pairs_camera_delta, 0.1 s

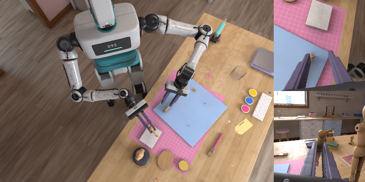R 85 214 976, 60 76 -24, -80 60 -8, 12. L 186 75 1097, -27 64 72, -95 -28 -12, 44. Base. Camera 1208, -5 -38 -92

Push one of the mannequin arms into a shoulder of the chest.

R: position x=-7 y=+20 z=-8 rotation rx=+5.0 ry=-2.1 rz=+8.1 grip=-12 | L: position x=+4 y=+3 z=+23 rotation rx=-3.9 ry=+3.8 rz=-0.6 | base forward=+0 left=+0 turn_left=+0.0
